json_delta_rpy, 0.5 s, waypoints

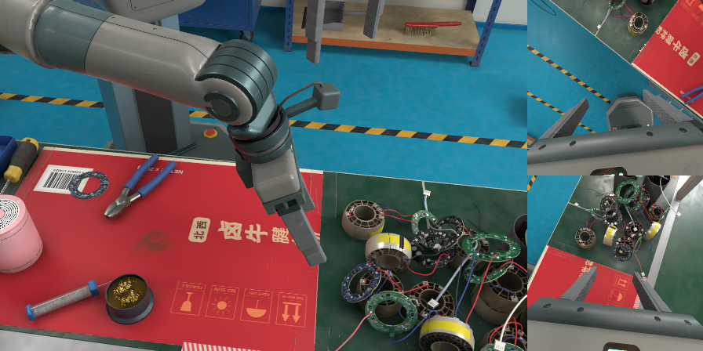R 830 -182 140, 22 29 -93, 84 -53 4, 84. L 587 98 219, 0 0 -100, 0 -100 0, 128. Camera 1148 -511 694, -56 43 -71, 61 80 1

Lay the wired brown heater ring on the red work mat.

{"right": {"position": {"x": 35.4, "y": 32.8, "z": -43.3}, "rotation": {"roll": 2.4, "pitch": 1.1, "yaw": -12.3}}, "left": {"position": {"x": 0.1, "y": 0.3, "z": -0.1}, "rotation": {"roll": -0.1, "pitch": 0.0, "yaw": 0.0}}}
